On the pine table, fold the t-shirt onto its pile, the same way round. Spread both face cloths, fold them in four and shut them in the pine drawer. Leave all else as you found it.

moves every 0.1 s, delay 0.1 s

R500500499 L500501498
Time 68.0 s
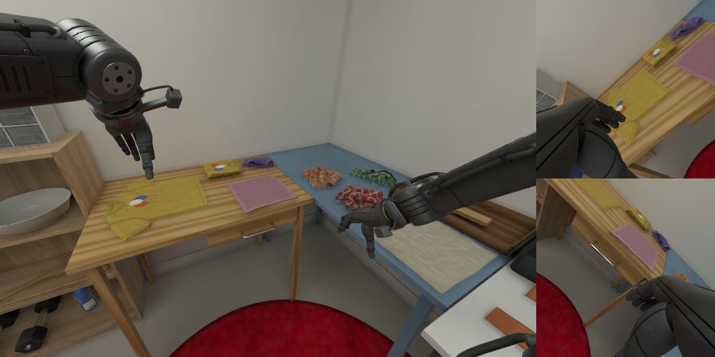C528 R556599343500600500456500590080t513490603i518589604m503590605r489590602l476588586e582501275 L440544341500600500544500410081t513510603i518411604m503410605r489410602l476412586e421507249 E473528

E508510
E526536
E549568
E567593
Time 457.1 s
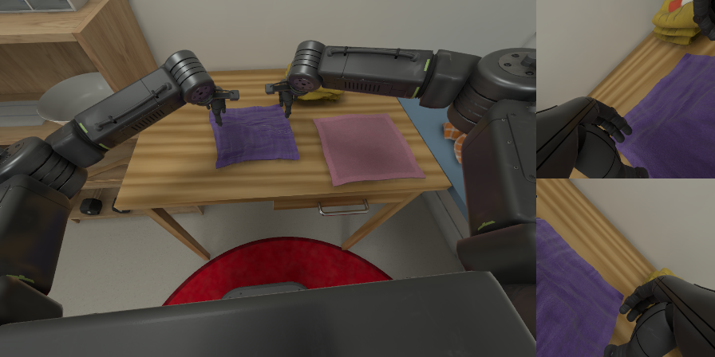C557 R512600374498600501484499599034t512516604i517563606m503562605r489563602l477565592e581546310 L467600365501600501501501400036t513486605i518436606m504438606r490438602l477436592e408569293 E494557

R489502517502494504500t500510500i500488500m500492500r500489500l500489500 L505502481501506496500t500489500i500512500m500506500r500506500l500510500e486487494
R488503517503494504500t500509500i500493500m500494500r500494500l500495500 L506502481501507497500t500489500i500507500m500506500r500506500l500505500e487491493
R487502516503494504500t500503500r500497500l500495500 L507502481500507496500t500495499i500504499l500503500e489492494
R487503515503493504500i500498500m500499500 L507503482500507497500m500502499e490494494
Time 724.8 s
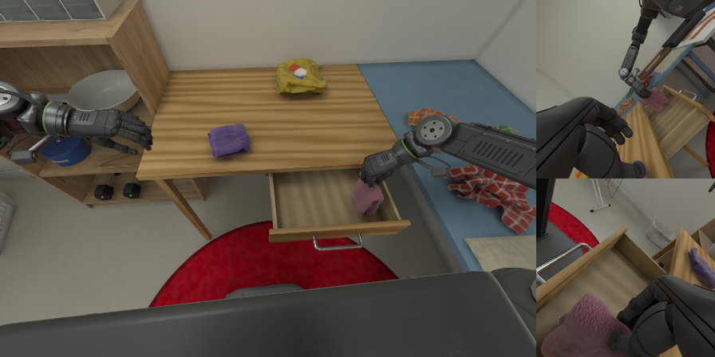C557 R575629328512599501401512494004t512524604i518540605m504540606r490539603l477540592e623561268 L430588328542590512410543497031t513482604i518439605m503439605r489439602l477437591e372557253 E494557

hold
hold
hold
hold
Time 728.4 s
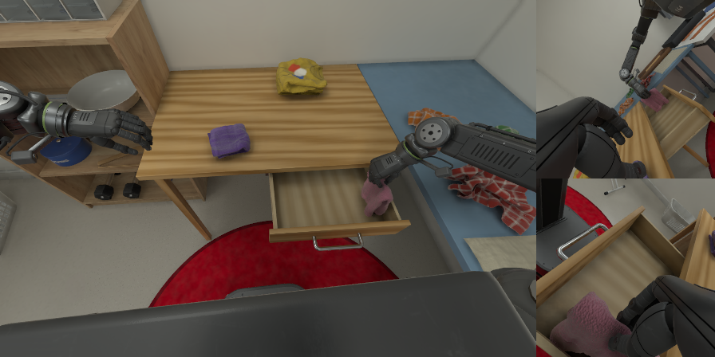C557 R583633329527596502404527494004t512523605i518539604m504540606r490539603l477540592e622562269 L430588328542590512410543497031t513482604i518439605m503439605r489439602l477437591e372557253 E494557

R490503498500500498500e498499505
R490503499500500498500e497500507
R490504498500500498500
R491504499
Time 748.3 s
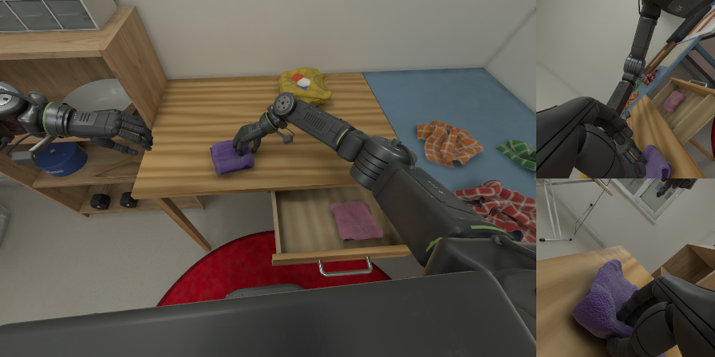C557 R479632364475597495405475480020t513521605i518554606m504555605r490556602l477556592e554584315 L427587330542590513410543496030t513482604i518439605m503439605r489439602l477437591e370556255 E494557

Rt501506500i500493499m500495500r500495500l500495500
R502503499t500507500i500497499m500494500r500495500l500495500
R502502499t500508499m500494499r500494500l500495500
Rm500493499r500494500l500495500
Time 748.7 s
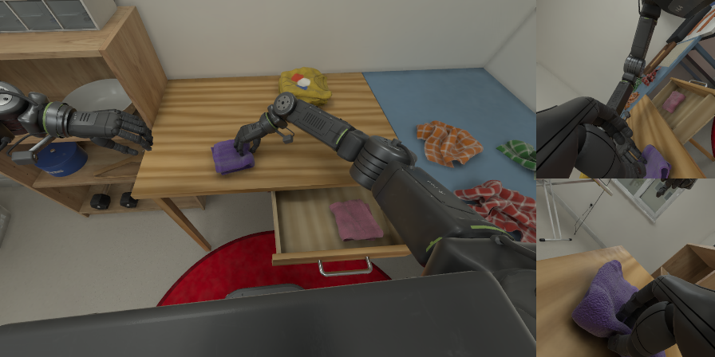C557 R479632365475597495405475480014t512524606i518551607m504551606r490550603l477549592e554583315 L427587330542590513410543496030t513482604i518439605m503439605r489439602l477437591e370556255 E494557

R502503499t501511497i499492498m500496498r500493499
Rt503521493i499486496m500494497
Rt504531486i499481492m500491495l500499500
R502503500t505531485i499481492
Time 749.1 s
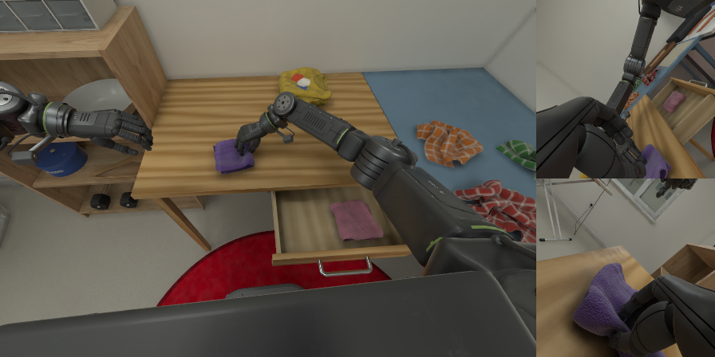C557 R479632364475597495405475480009t512528605i517550606m503549606r489545603l477544592e554583315 L427587330542590513410543496030t513482604i518439605m503439605r489439602l477437591e370556255 E494557

R502503500
Rt504528486
R502503499m501490496l500499500
Rt504528486i497482492r500497499
R502502499
hold
R502503499r501497499
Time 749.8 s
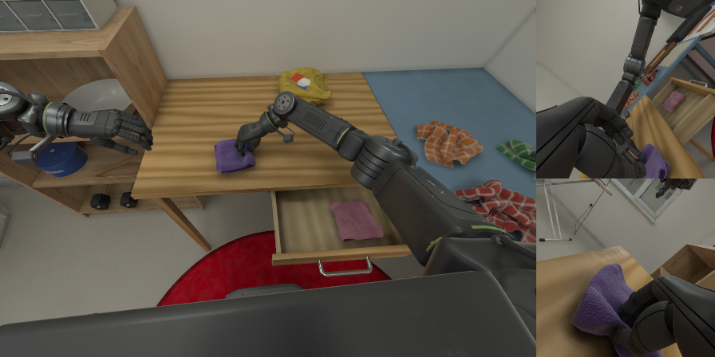C557 R479631364475597495405475480004t513532604i520548606m503549606r489544603l477543592e554583315 L427587330542590513410543496030t513482604i518439605m503439605r489439602l477437591e370556255 E494557

hold
hold
hold
hold
R502502499
hold
R502503499
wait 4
R501501499
R501499499
R501497499
R501495499500499500500
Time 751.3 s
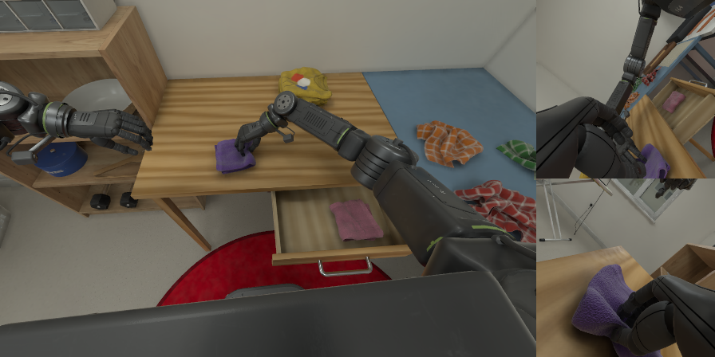C557 R479631364475597495405475480004t513532604i520548606m503549606r489544603l477543592e555583315 L427587330542590513410543496030t513482604i518439605m503439605r489439602l477437591e370556255 E494557

R501491499
R500489499r500497500
R500487499t504528486l500499500
R499487499500500499500
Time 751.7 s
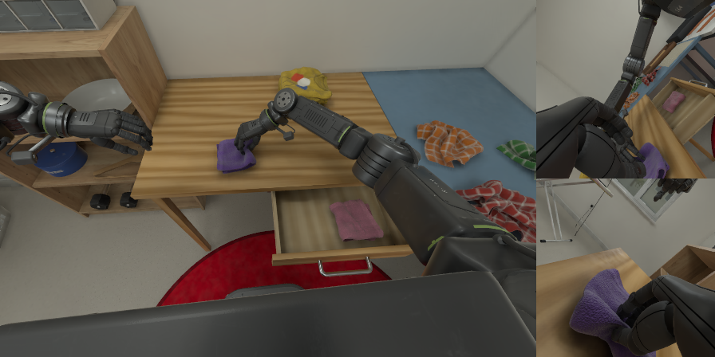C557 R479629364476597495405475479003t513532604i520547606m503549606r489543603l477543592e555582315 L427587330542590512410543496030t513482604i518439605m503439605r489439602l477437591e370556254 E494557

R498487499m500489495
R497488499
R496488498500500499500
R495488498500500498500i496482492
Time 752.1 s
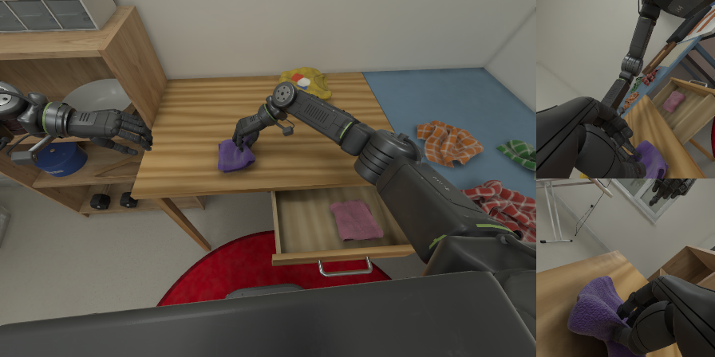C557 R478625364477597495405476479003t513532604i520547606m503549606r489542603l477542592e556580316 L427587330542590512410543496030t513482604i518439605m503439605r489439602l477437591e370556254 E494557

R494488498m502490495
R494489498500500498500
R494490497500500498500t505528486r500498499
R494491497501500498500
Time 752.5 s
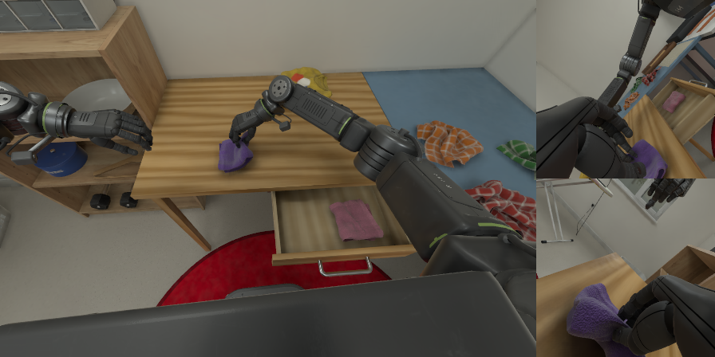C557 R477621364478597495405478479002t512533604i518547606m503548606r489542603l477542592e555578317 L427587330542590512410543496030t513482604i518439605m503439605r489439602l477437591e370556254 E494557

R495493498
R496495498501500499500
hold
hold
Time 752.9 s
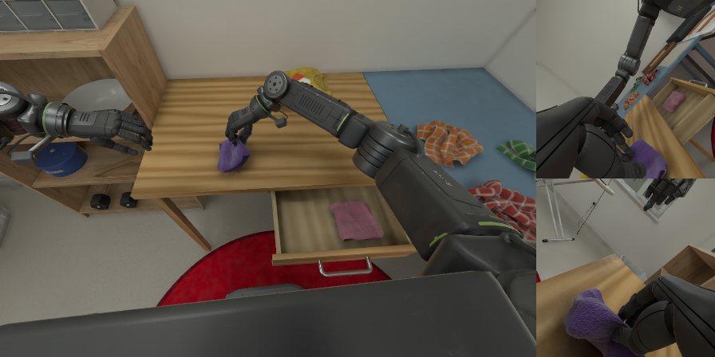C557 R474618363481598496404480479002t512533604i518547606m503548606r489541603l477542592e554577318 L427587330542590512410543496030t513482604i518439605m503439605r489439602l477437591e370556254 E494557

hold
hold
hold
R502500499
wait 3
R501499499
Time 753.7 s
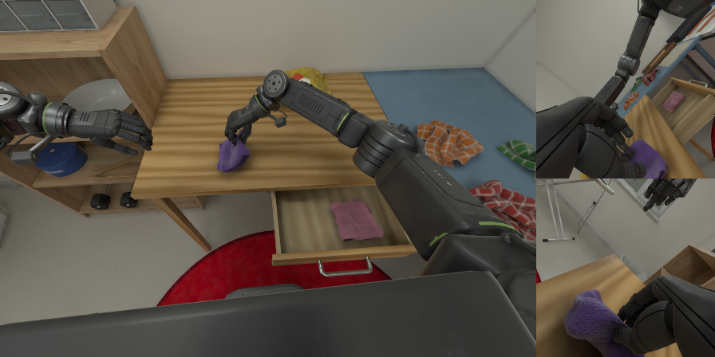C557 R474617363481598496404480479002t512533604i518547606m503548606r489541603l477542592e554577318 L427587330542590512410543496030t513482604i518439605m503439605r489439602l477437591e370556254 E494557

R499497499
R498495499500500499500
R497493498
R496491498
R495489498500501499500
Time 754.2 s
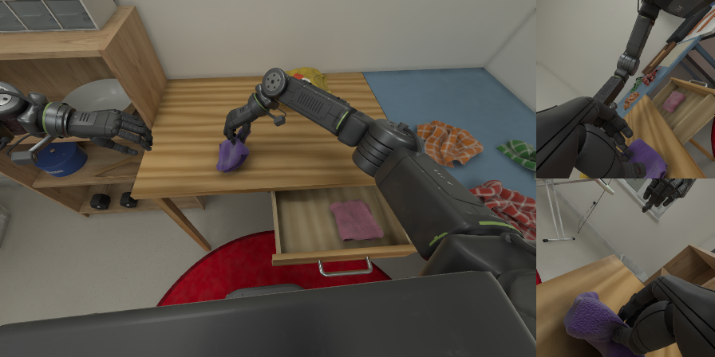C557 R473616363482598496404481479002t512533604i518547606m503548606r489541603l477542592e553576318 L427587330542590512410543496030t513482604i518439605m503439605r489439602l477437591e370556254 E494557

R495488498500501498500
R495487498
R495487497501500498500
R496487497e497488504
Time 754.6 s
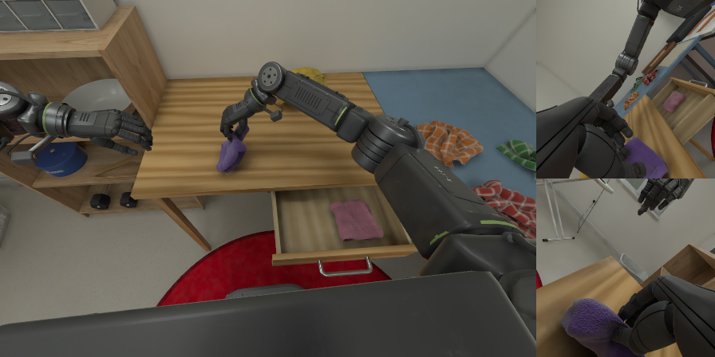C557 R472612363483598496404483480002t512533604i518547606m503548606r489541603l477542592e552574319 L427587330542590512410543496030t513482604i518439605m503439605r489439602l477437591e370556254 E494557

R497487497501501498500
R498487498
R498486498500501498500
R498486498500501498500
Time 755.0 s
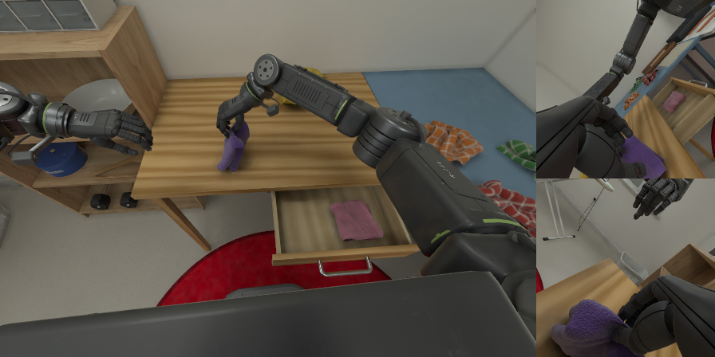C557 R470608363485599497403485480002t512533604i518547606m503548606r489541603l477542592e552570320 L427587330542590512410543496030t513482604i518439605m503439605r489439602l477437591e370556254 E494557

R499485497
R499485497501501498500
R500485497501501498500
R500486497501501497500
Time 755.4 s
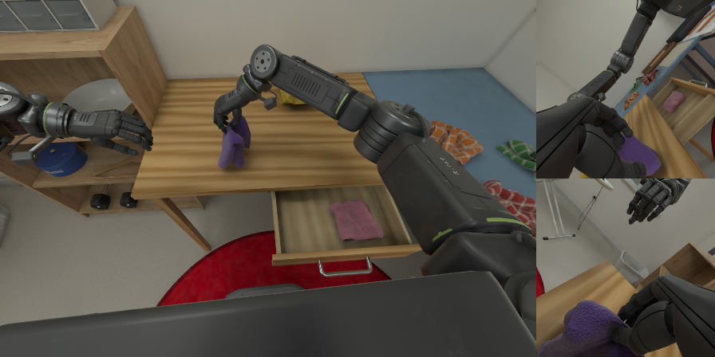C557 R470603362487599497403487481002t512533604i518547606m503548606r489541603l477542592e552568321 L427587330542590512410543496030t513482604i518439605m503439605r489439602l477437591e370556254 E494557

R500487496
R501489496500501498500
R503491494
R505492493500501498500
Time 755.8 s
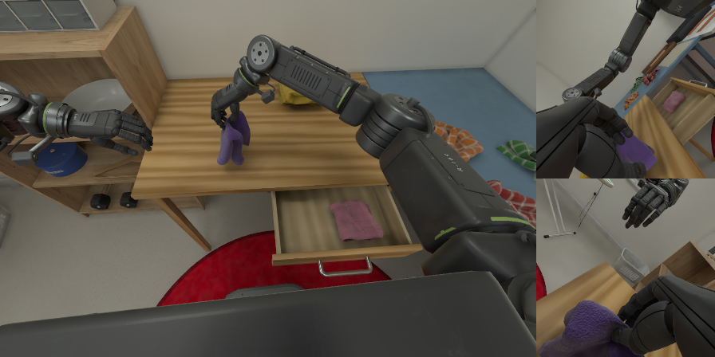C557 R469599361490599498402490482002t512533604i518547606m503548606r489541603l477542592e552565321 L427587330542590512410543496030t513482604i518439605m503439605r489439602l477437591e370556254 E494557

R507493491
R508494489500502499500
R509495489500502499500
R509496490
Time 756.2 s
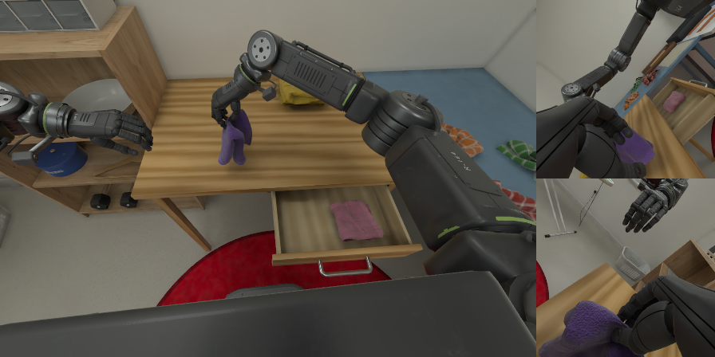C557 R471596359492600498402491483002t512532604i518547606m503548606r489541603l477542592e555564321 L427587330542590512410543496030t513482604i518439605m503439605r489439602l477437591e370556254 E494557

R508497491
R506499493500501500500
hold
hold
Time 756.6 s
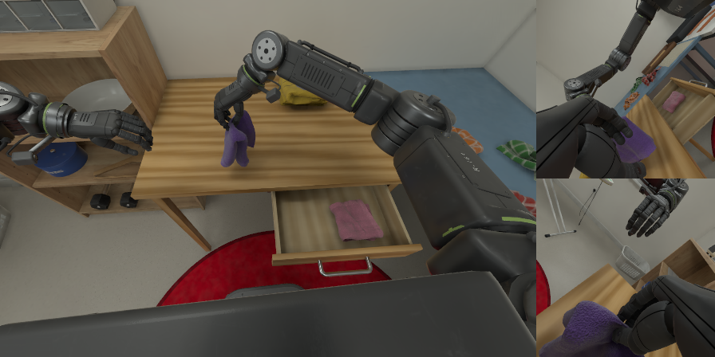C557 R473595356492600498401492485002t512532604i518547606m503548606r489541603l477542592e559564321 L427587330542590512410543496030t513482604i518439605m503439605r489439602l477437591e370556254 E494557

R502500499
hold
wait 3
R501500497
R502500494e503494501
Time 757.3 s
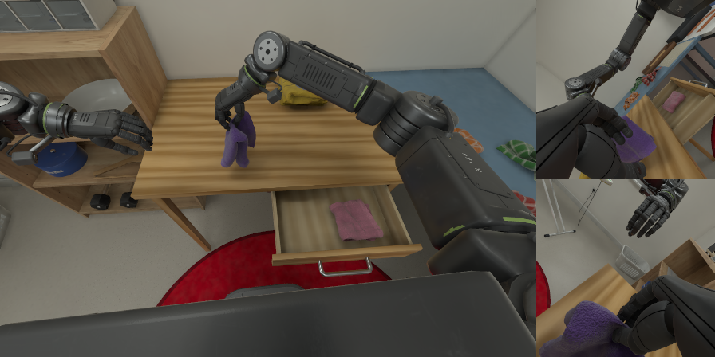C557 R474595356492600498401492485002t512532604i518547606m503548606r489541603l477542592e560564321 L427587330542590512410543496030t513482604i518439605m503439605r489439602l477437591e370556254 E494557

R503500490e506496500
R504500487
R505500483
R505500481500501500500
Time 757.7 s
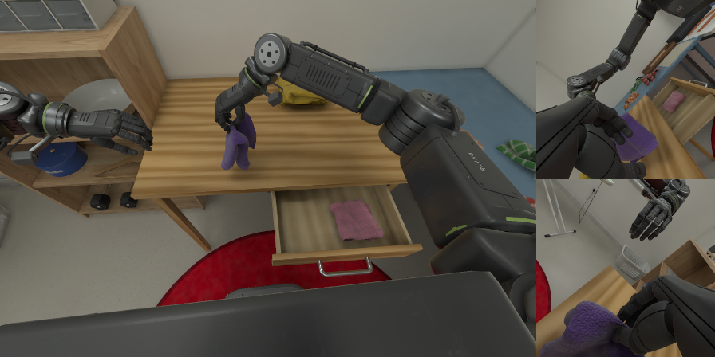C557 R474594353492600498401492485002t512532604i518547606m503548606r489541603l477542592e562563321 L427587330542590512410543496030t513482604i518439605m503439605r489439602l477437591e370556254 E494557

R506500480
R506500479
R506500479
R506500479500500501500
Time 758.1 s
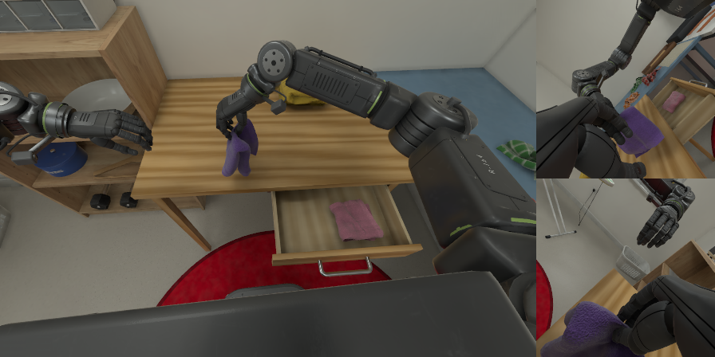C557 R476594347492600499401492486002t511532604i518547606m503548606r489541603l477542592e567564320 L427587330542590512410543496030t513482604i518439605m503439605r489439602l477437591e370556254 E494557

R506500479500501501500
R506500479
R506501479
R506501479
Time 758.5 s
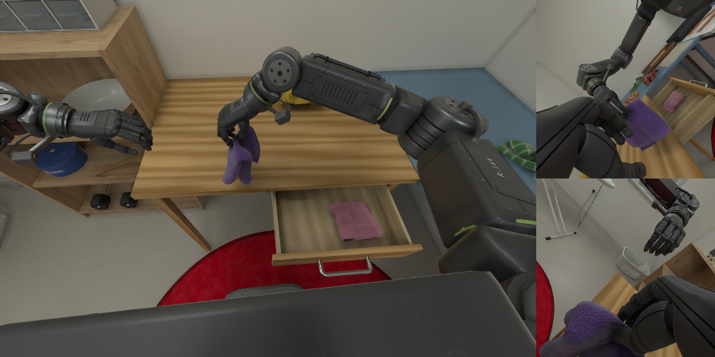C557 R477594340491600499401491487002t511532604i518547606m503548606r489541603l477542592e571564318 L427587330542590512410543496030t513482604i518439605m503439605r489439602l477437591e370556254 E494557

R506501479500501501500e511497497
R506500479
R507500478
R507500478499501501500
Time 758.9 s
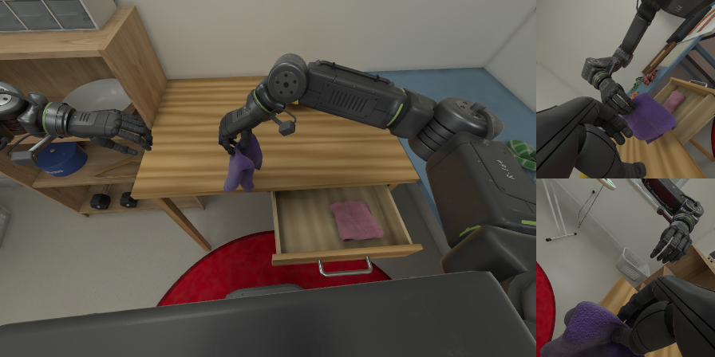C557 R479594334491600499401491488002t511532604i518547606m503548606r489541603l477542592e575564317 L427587330542590512410543496030t513482604i518439605m503439605r489439602l477437591e370556254 E494557

R507501478
R507502478
R507503476500501501500
R508504476
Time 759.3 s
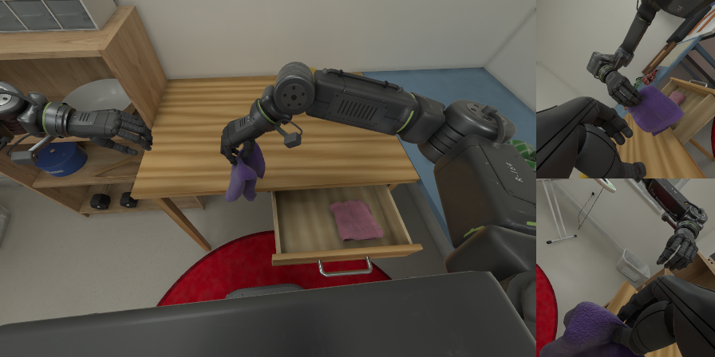C557 R481594327490599499401490489002t511532604i518547606m503548606r489541603l477542592e579564315 L427587330542590512410543496030t513482604i518439605m503439605r489439602l477437591e370556254 E494557

R508504476500501502500
R508504477
R507505477499501502500
R507505479
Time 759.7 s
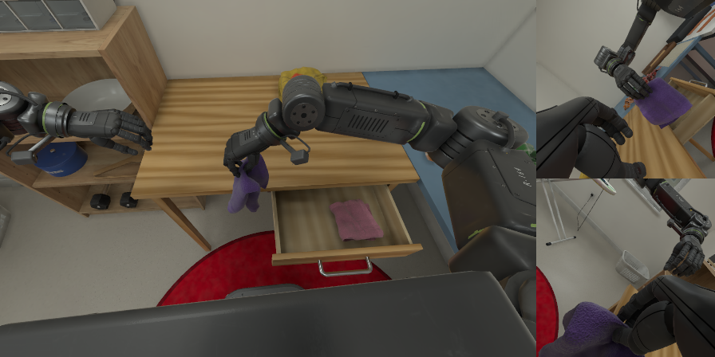C557 R482595320488599499401488490002t511532604i518547606m503548606r489541603l477542592e583565313 L427587330542590512410543496030t513482604i518439605m503439605r489439602l477437591e370556254 E494557

R507506481499501502500
R506506483
R505507486500501502500
R505508488500500502500
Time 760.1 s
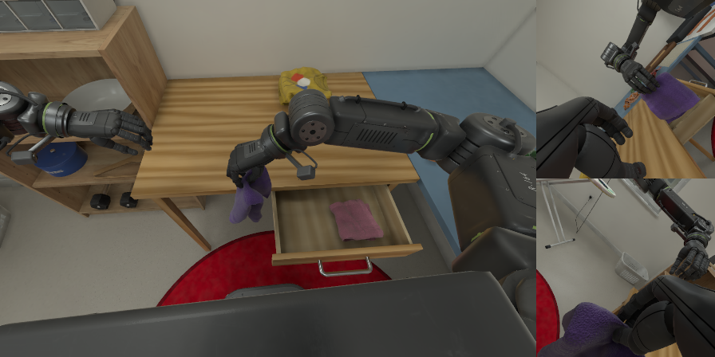C557 R485597313486599499401486491002t511533604i518547606m503548606r489541603l477542592e586567311 L427587330542590512410543496030t513482604i518439605m503439605r489439602l477437591e370556254 E494557

R504511490500500502500
R504514491499501503500
R504518492499501503500e508507493
R504521492499501503500
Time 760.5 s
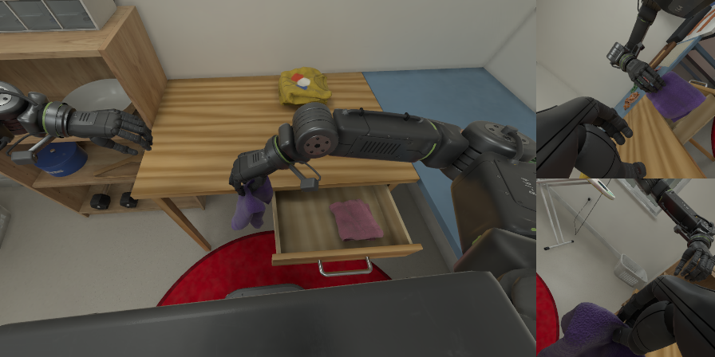C557 R485600310483599499402483491002t511533604i518547606m503549606r489541603l477542592e589569309 L427587330542590512410543496030t513482604i518439605m503439605r489439602l477437591e370556254 E494557

R504523493500501504500
R503524494500501504500
R503524495500501504500
R503524496500501504500
